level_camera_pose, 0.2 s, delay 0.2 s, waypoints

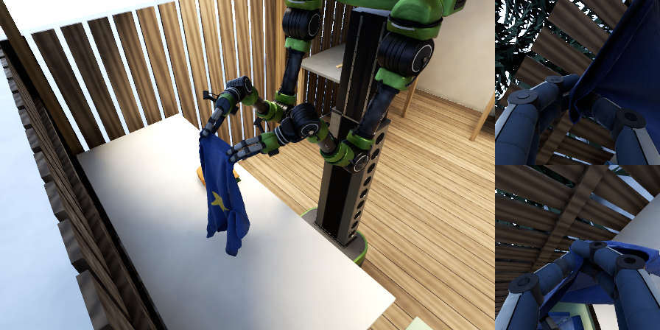R -165 562 797, -53 47 -71, -16 76 62, 0, tips 0 -3 145, 12 2 146, -12 6 148. L -73 564 679, -92 9 -38, -12 86 50, 0, tips 0 3 146, 12 -5 147, -12 -6 147. Base. Camera 1134, -4 66 75, 100 5 0
R459641449447547429484576562000t500500500i500500500m500500500 L482641420408509462488586550000t500500500i500500500m500500500 B500500500

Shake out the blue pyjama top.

R459640449446547430484576563000t500524485i500483491m500478488 Lt500474484i500521489m500521489
